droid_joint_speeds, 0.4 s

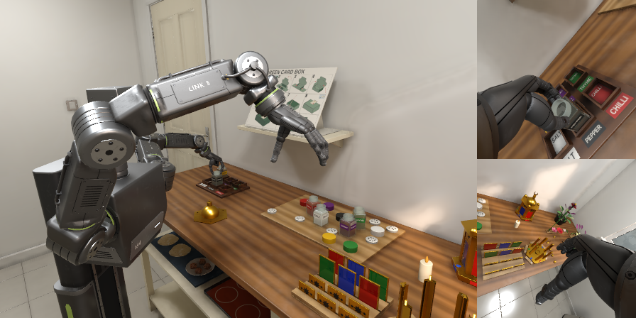R joints 151 15 -130 65 126 -73 36, 568 -107 1299, 0 0 -100, 100 0 0, 81, tips 13 -10 103, 18 89 104, 3 90 105, -11 90 102, -24 88 86. L joints 72 134 -92 79 120 -43 -25, 104 759 955, 0 0 -100, -77 -64 1, 30, tips 13 -16 104, 20 -58 106, 6 -58 105, -9 -36 47, -18 -35 43. Torso joints 671. Base. Camera 597 -741 1491, -23 93 -29, 97 22 -5

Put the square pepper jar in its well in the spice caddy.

[0.00, 0.00, 0.00, 0.00, 0.00, 0.00, 0.00, 0.00, 0.000, 0.000, 0.000, 0.000, 0.000, 0.000, 0.000, 0.000, 0.000, 0.000, 0.000, 0.000, 0.000, 0.000, 0.000, 0.01, 0.00, -0.03, 0.01, -0.01, 0.02, 0.00, 0.81, 0.000, 0.000, 0.000, 0.000, 0.000, 0.000, 0.000, 0.000, 0.000, 0.000, 0.000, 0.000, 0.000, 0.000, 0.000, 0.000, 0.000, 0.000, 0.000]
